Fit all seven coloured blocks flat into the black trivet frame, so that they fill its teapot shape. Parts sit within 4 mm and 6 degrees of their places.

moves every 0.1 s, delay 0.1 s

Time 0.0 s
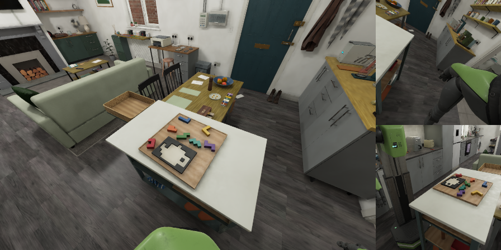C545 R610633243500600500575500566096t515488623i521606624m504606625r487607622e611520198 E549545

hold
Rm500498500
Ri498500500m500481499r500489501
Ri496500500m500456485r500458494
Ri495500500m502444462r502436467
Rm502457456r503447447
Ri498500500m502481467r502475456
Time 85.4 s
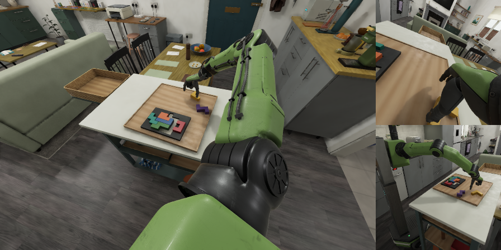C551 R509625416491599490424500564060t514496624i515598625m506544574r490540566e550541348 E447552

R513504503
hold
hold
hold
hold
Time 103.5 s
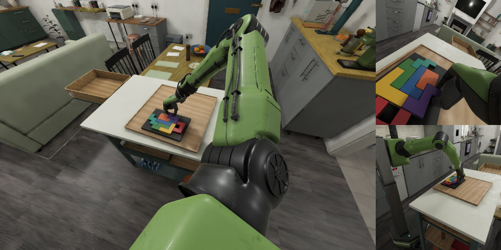C551 R477634377498599487407503537013t514527624i515566625m507544563r490542556e540532349 E447552

R501482501491499507500t501497500i500506501r500499506
R502471503486498509500i500502500m500500506r500499506
R502467503485497507500i500499500m500500506r500499505
R501467502487497505500r500499504
R500468501488498503500
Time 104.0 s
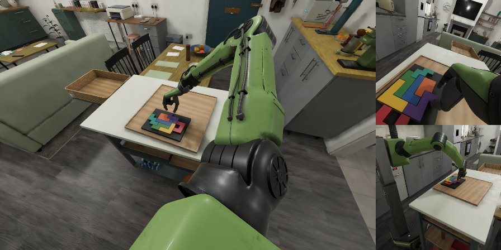C551 R476622377488594468406500534019t515523624i515571625m507543572r490540564e545532348 E447552

R500474501491498502500
R500486500
hold
hold
hold
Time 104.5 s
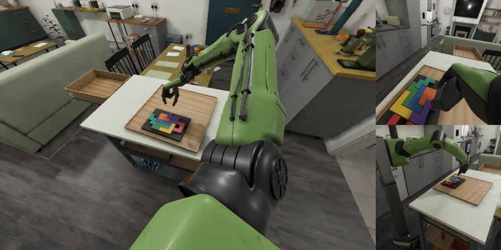C551 R477613377486590458405500532019t515523624i515571626m507543574r490540566e546530347 E447552

hold
hold
R501501499
hold
hold
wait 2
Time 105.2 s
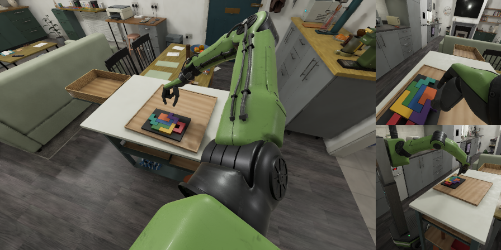C551 R477614377486590458405500532019t515523624i515570626m507543574r490540566e546530347 E447552

hold
hold
hold
hold
hold
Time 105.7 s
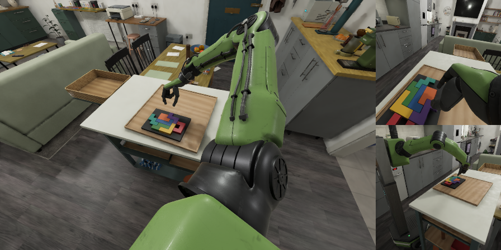C551 R477614377486590458405500532019t515523624i515570626m507543574r490540566e546530347 E447552

done
